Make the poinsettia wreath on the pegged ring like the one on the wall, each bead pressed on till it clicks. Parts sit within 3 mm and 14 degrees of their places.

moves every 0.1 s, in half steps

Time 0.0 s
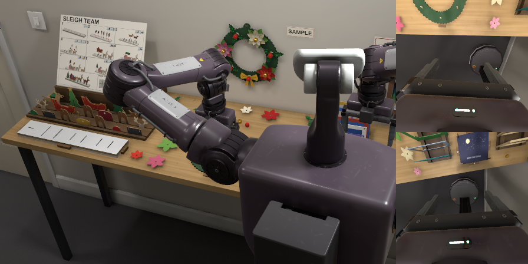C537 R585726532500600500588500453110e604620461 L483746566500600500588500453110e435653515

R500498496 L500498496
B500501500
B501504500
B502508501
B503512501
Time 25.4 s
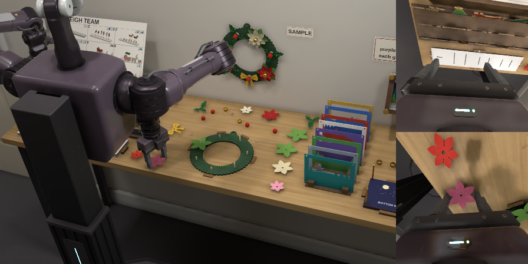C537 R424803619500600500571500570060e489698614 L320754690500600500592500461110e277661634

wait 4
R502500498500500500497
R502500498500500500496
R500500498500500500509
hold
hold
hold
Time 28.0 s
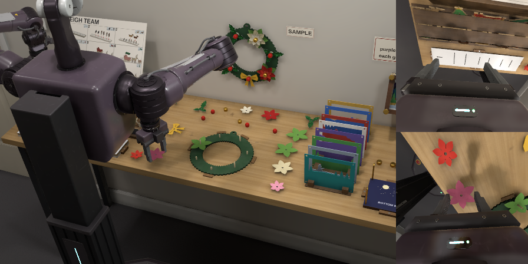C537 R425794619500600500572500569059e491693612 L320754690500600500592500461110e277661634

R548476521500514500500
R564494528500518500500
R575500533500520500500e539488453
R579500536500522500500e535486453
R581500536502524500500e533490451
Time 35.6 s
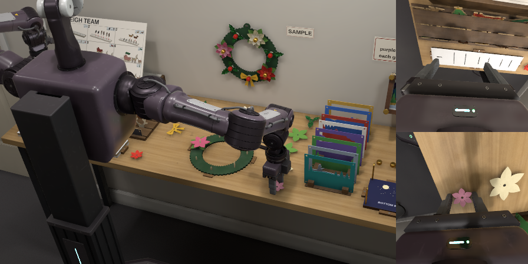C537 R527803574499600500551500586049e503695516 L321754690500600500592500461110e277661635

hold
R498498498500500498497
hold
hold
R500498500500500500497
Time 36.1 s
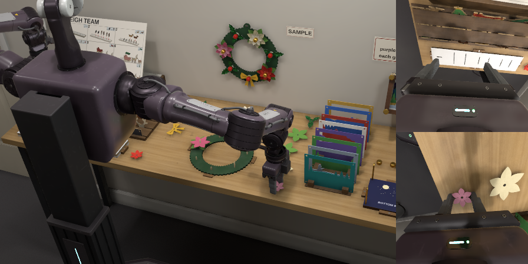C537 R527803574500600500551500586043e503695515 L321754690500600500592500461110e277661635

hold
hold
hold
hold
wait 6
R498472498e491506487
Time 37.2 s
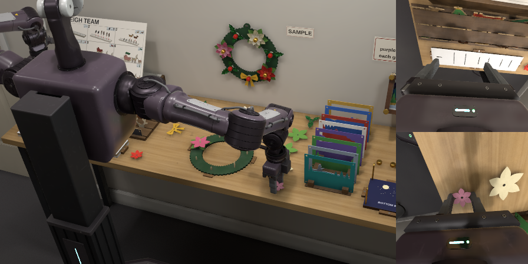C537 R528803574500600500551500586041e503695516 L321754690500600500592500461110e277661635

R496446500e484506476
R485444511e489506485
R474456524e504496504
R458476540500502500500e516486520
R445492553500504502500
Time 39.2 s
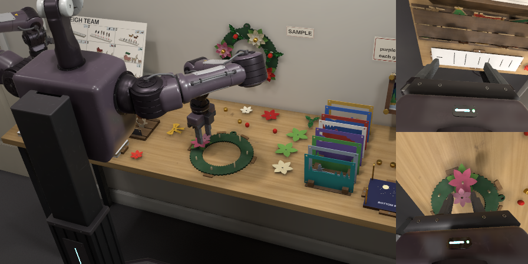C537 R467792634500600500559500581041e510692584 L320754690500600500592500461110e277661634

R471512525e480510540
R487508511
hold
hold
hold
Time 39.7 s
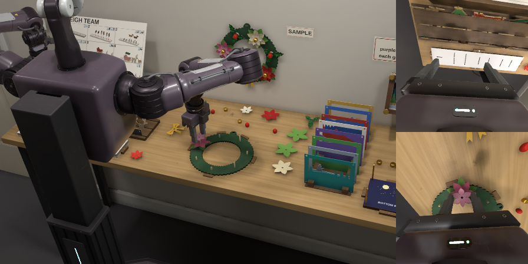C537 R463794638499600500560500580041e508693589 L320754690500600500592500461110e277661634

hold
R502500496
R504500496
hold
hold
hold
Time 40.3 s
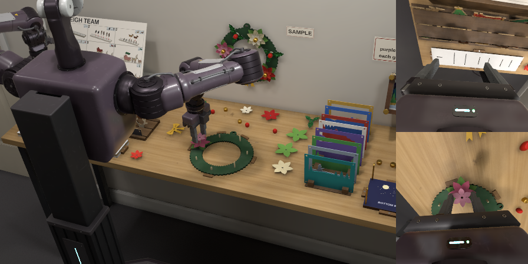C537 R463794638499600500560500580041e508693588 L320754690500600500592500461110e277661634

R500500496
R500504496
R500508496
R502510496
R502514498
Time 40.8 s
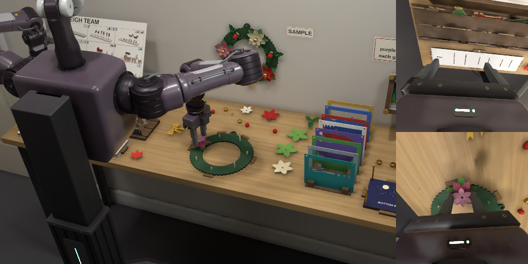C537 R464796638499600500559500580041e508694588 L320754690500600500592500461110e277661634

R500518498500500500511
R500512498
hold
hold
hold
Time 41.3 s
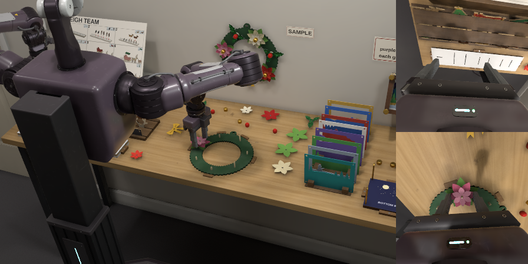C537 R464798638499600500559500580052e508695589 L320754690500600500592500461110e277661634

hold
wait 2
R500484498
R502470498500500500477
R515470509500504500500
R530478521500508500500
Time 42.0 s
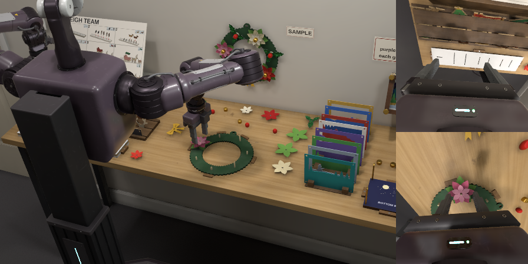C537 R465793639499600500560500580052e509693588 L320754690500600500592500461110e277661634

R549486537500510500500
R562494550500514500500e495494512
R571500559500516500500e492494521
R579500562500518498500e487498527
R581498562502518498500e485502527
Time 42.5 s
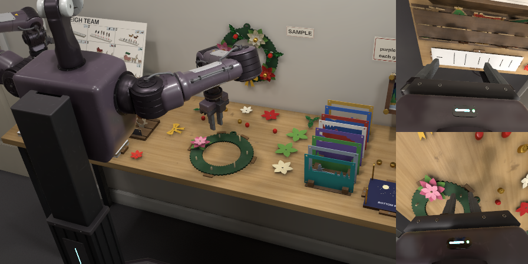C537 R482792653500600499571501571029e507691591 L320754690500600500592500461110e277661634

R577500561502518500500e483506535
R571506557500516500500e474508544
R564512548500514500500
R549522537502512498500
R532528523502508498500
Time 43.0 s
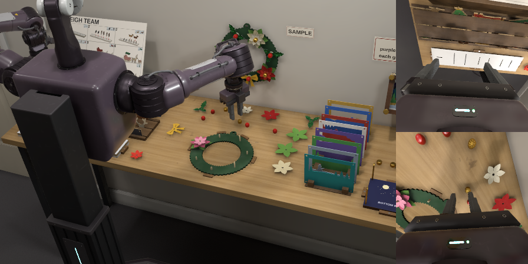C537 R500795668499600500580501560029e501694600 L320754690500600500592500461110e276661634

R515518509
R506506501
hold
hold
R500506498
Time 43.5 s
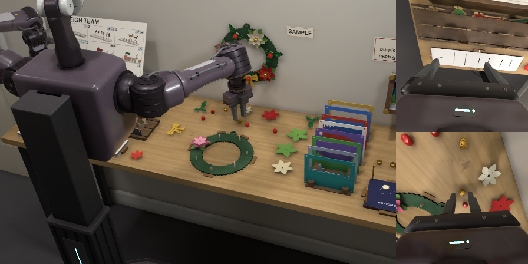C537 R502798670500600500581500559029e500696602 L320754690500600500592500461110e276661634

R502514500
R500518498
R500518498500500500471
R500512498
R500504498
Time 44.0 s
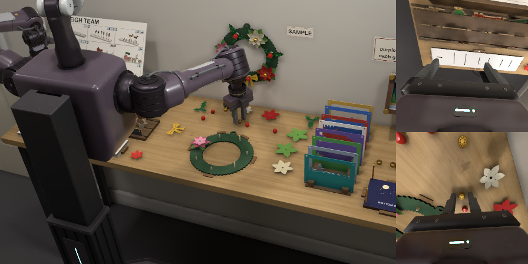C537 R502802670500600500581500559029e499698603 L320754690500600500592500461110e276661634

hold
R500500496
hold
hold
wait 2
R500474496
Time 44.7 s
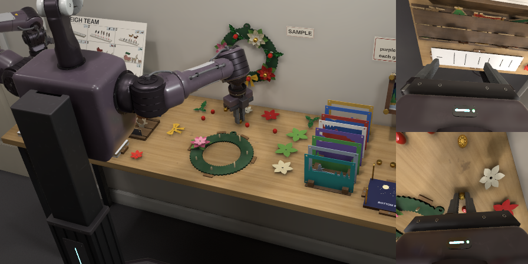C537 R502802670500600500581500559015e499698603 L320754690500600500592500461110e276661634

R498448496
R485444487
R471460471
R454478457
R439492446e521492470
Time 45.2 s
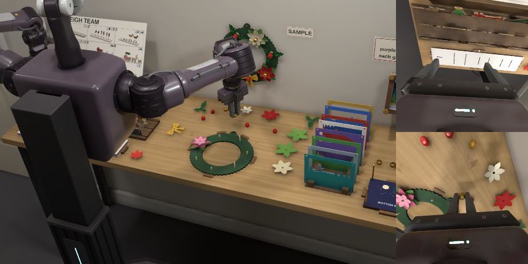C537 R496791665500600500581500559015e504693596 L320754690500600500592500461110e276661634

R428498437e519494470
R424498433e517498471
R422498432
R422502432
R428502437
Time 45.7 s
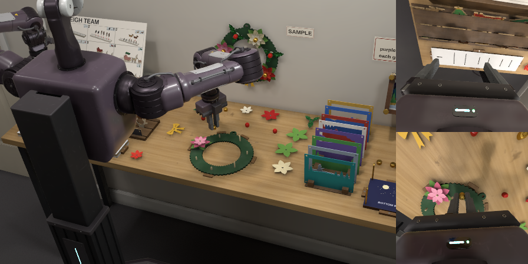C537 R475791647500600501581500559015e509693588 L320754690500600500592500461110e277661634

R437502446
R452508459
R469510471
R485506485
hold
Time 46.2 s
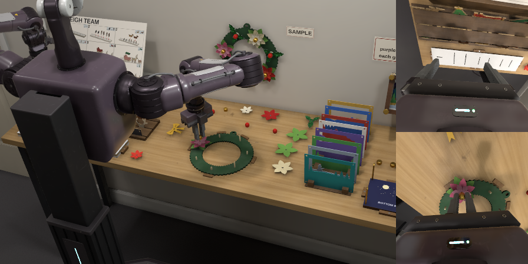C537 R464793638500600500581500559015e509695587 L320754690500600500592500461110e277661634

R500500496
hold
hold
R500502498
R498504498
R498506498
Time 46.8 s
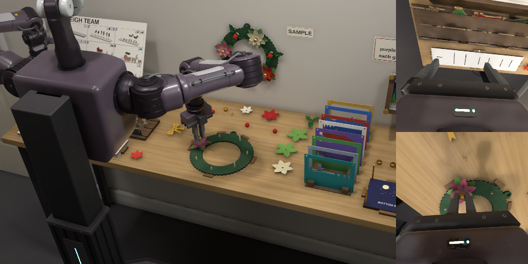C537 R463794638500600500581500559015e509695587 L320754690500600500592500461110e277661634

R500508498e497500506
R502508498e497498506
R500508498
R500508498
R500510496
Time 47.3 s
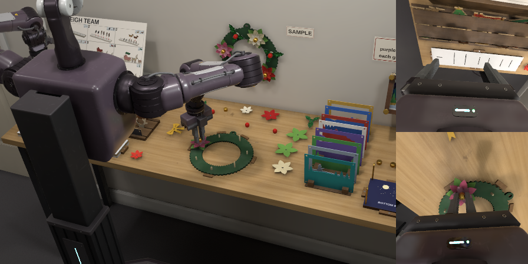C537 R463796638500600500581500559015e508695588 L320754690500600500592500461110e277661634

R502510496
R502512496
hold
hold
hold
R502506496500500500512
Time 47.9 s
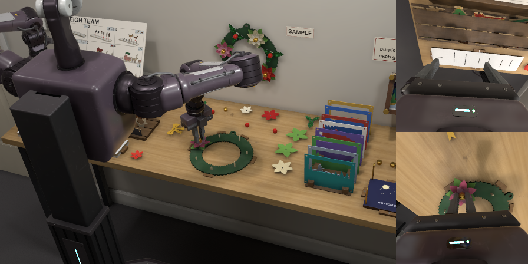C537 R463796638500600500581500559015e508696588 L320754690500600500592500461110e277661635

R502502496
R502500496
hold
hold
hold
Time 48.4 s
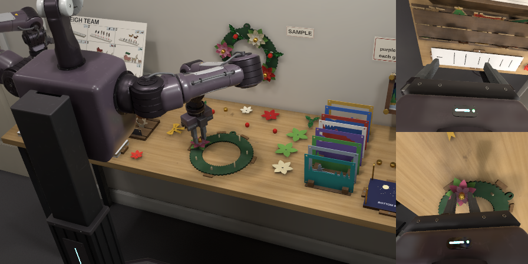C537 R464796637500600500581500559027e509696588 L320754690500600500592500461110e277661634

hold
hold
R500488498
R504478496500502500540
R519478494500512500540
R539484490500524500540
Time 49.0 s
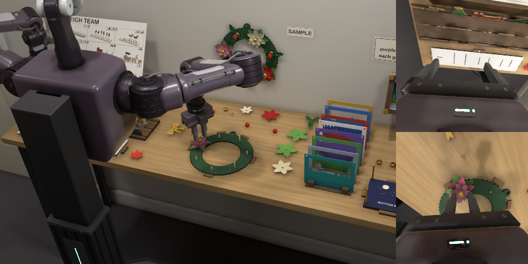C537 R465793637500600500583500556031e509694586 L320754690500600500592500461110e277661634

R566492484500538502540
R586498480500550502540
R599500477500558500528e516494439 Le506498505
R605500476500562500500e514492441
R607498476500562500500
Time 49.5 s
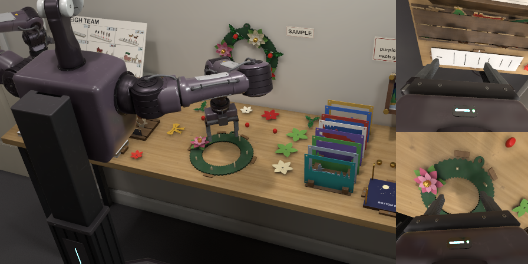C537 R489792632499600500599501511088e514693569 L321754690500600500592500461110e277661634

R607498474498562500500
R607500476498564500500
R607500478500564498500
R607500476500562498500
R605502476500562500500e499498488
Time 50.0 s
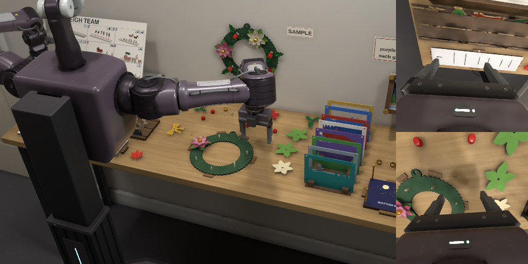C537 R518792626499600500588500452088e515694558 L320754690500600500592500461110e277661634

R596506479500558500500e500498502
R584514482500550498500
R564526486500538498500
R541532490500526498500
R521520494500512500500
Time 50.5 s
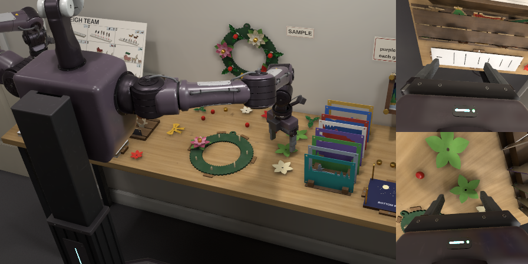C537 R539798622499600500560500420088e515696559 L321754690500600500592500461110e277661634

hold
hold
R498498498500500498500
hold
hold
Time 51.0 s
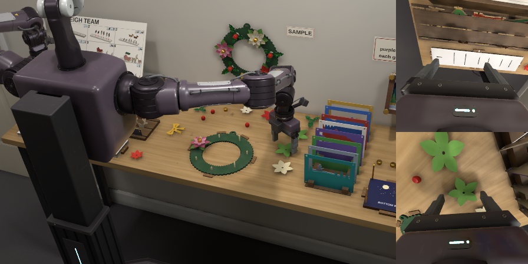C537 R540799622500600500559500419088e515696560 L321754690500600500592500461110e277661634

hold
hold
R496498500
R494498499
hold
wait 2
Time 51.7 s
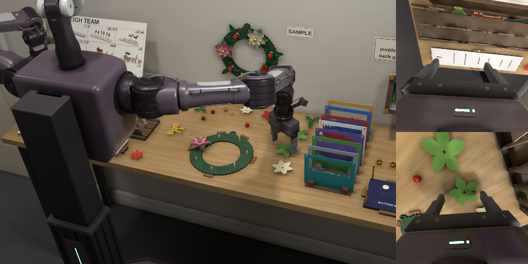C537 R539798622500600500559500419088e515696560 L321754690500600500592500461110e277661634

R502506500
R504514502
R502518502
R500516500500500500484
R498512498
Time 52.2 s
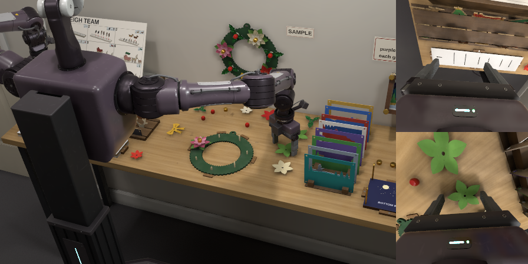C537 R540802622500600500559500419088e515698562 L321754690500600500592500461110e277661634

R498506498
hold
hold
hold
hold
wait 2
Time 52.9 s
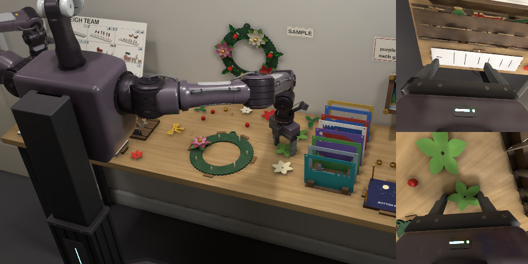C537 R540803622500600500559500419074e515698562 L321754690500600500592500461110e277661634

R498470498
R496444500500498500500
R479444506502486500500
R459456512500472500500
R433474524500454500500e501486510
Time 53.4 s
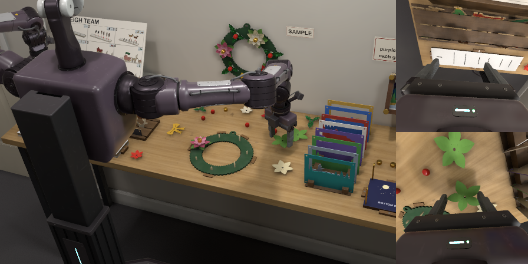C537 R536792624500600500567500426074e515695559 L321754690500600500592500461110e277661634

R414492534500438500500
R400500539500428500500
R392500540500424500500
R398500537500430500500
R410504534500438500500e493496552
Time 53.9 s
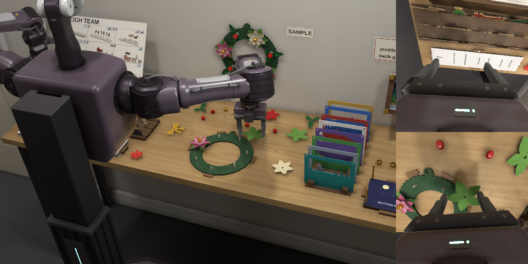C537 R509792634500600500598500482074e515694567 L320754690500600500592500461110e277661634

R433510524500452502500
R454514516500468502500
R477510506500484500500
hold
hold
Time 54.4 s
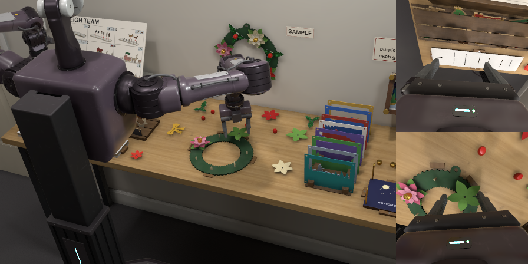C537 R498794639500600500600500509074e513694574 L320754690500600500592500461110e277661634

hold
hold
hold
R502500498
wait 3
R498500500
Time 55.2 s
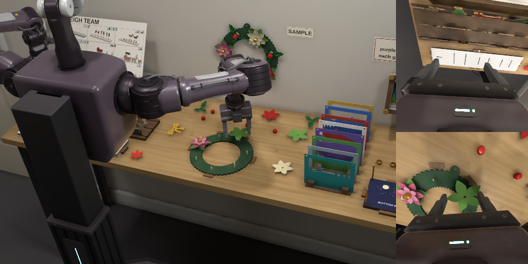C537 R499794639500600500600500509074e513694573 L320754690500600500592500461110e277661634

R498502502500498500500
R500506500
R500508498
R500512498
R500514498
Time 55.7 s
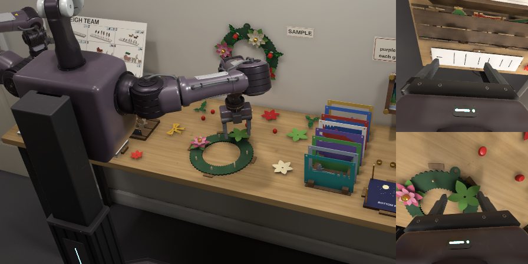C537 R499796639500600500600500510074e513694574 L320754690500600500592500461110e277661634

R500516498
R500516498
R500516498
R500514498500500500510
R498508498
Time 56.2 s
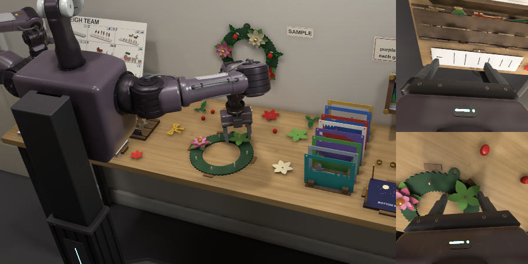C537 R499801639500600499600500510074e513696576 L320754690500600500592500461110e277661634

R498502498
hold
hold
hold
hold
hold
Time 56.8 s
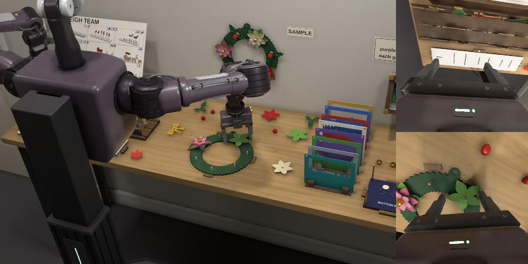C537 R499801639500600499600500510084e513697576 L320754690500600500592500461110e277661634

R500474498
R502452496502500500487
R511450485
R521462470
R536480455e510484459
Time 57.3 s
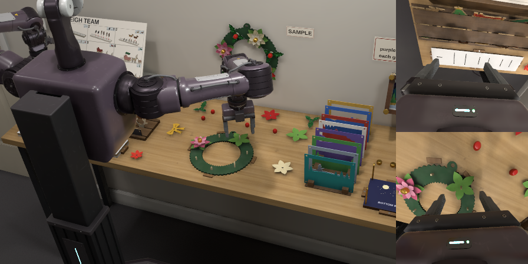C537 R502791635500600500600500510077e514693569 L320754690500600500592500461110e277661634

R548494442e507490448
R554500435
R559500427
R559500425
R559500427
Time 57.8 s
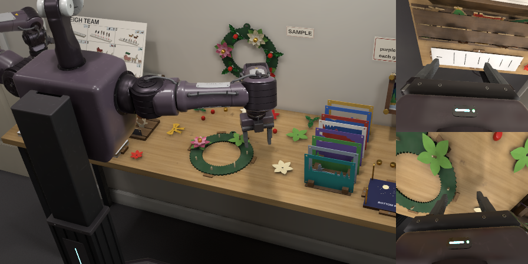C537 R518791617499600500600501510071e515692551 L321754690500600500592500461110e277661634

R559500427
R559500429
R552506435
R546516442
R534528455
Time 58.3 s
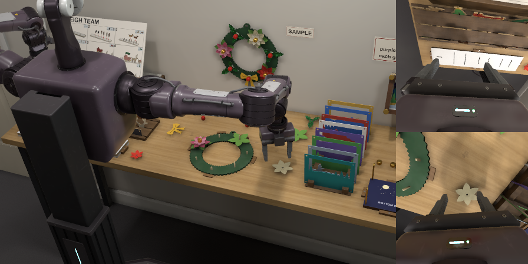C537 R532794599499600500600501510071e512693536 L321754690500600500592500461110e277660635

R525536470
R511524485
hold
R498498498
hold
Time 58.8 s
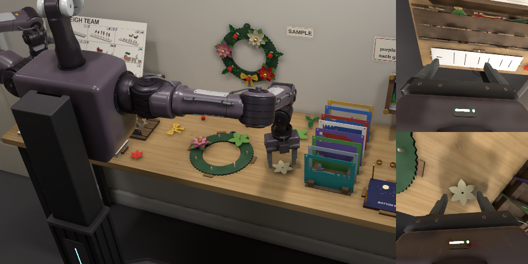C537 R535798596500600500600500510071e512694535 L321754690500600500592500461110e277660635

hold
hold
R498498500
R496498502
hold
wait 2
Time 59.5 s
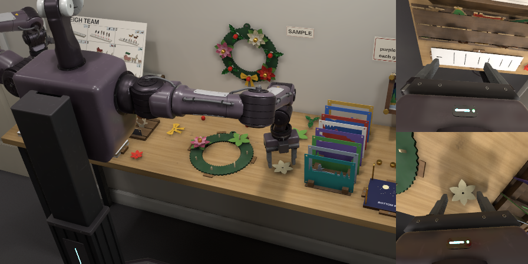C537 R534798597500600500600500510071e512694535 L321754690500600500592500461110e277660635

R502506500500498500500
R504514502
R502518500
R498516500500500500497
R498510498500500500496
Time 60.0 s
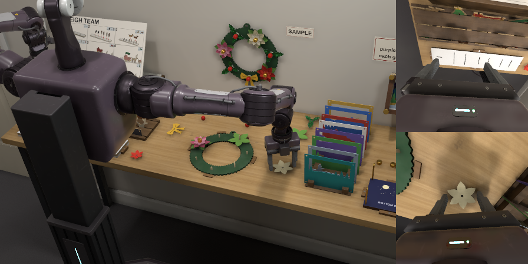C537 R535802597499600500599501510071e513694538 L321754690500600500592500461110e277660635

R498506498
R498502500500500500497
hold
R500498500502500500497
hold
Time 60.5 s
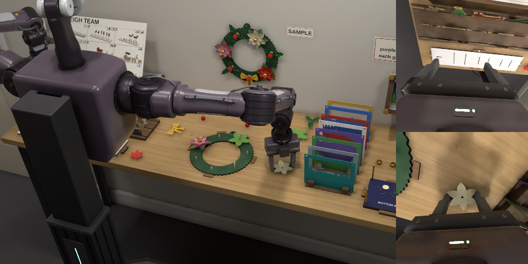C537 R535803597499600500599501510061e513694538 L321754690500600500592500461110e277660635

R498498498500500500497
hold
hold
hold
hold
R500498498500500500497
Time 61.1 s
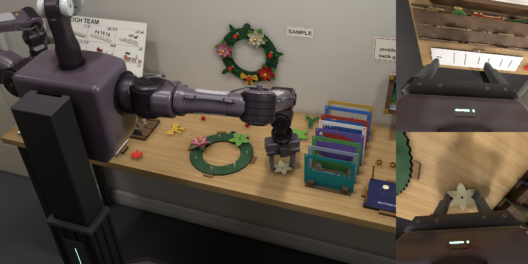C537 R535803597499600500599501510058e513694538 L321754690500600500592500461110e277660635

R500498498500500500496
R498498500500500498509
R498498500500500498497
R498498498500500500496
R498498498500500500509
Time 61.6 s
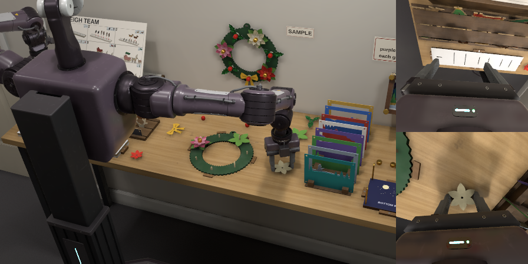C537 R535803597500600500599500510056e513694538 L321754690500600500592500461110e277660635

hold
R500498498500500500509
R500500498500500500497
hold
R498498500500500500509
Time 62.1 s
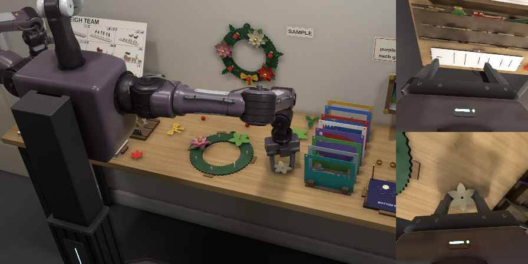C537 R535803597500600500599500510056e513694538 L321754690500600500592500461110e277660635

hold
hold
R498498498500500500497
hold
hold
R500500498502500500509
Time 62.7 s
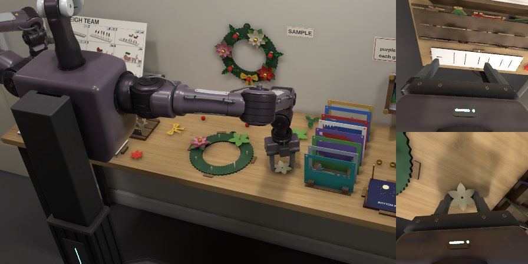C537 R535803597500600500599500511055e513694538 L321754690500600500592500461110e277660635

hold
R498498498500500500497
R498498498500500500496
R498498500500500500509
hold
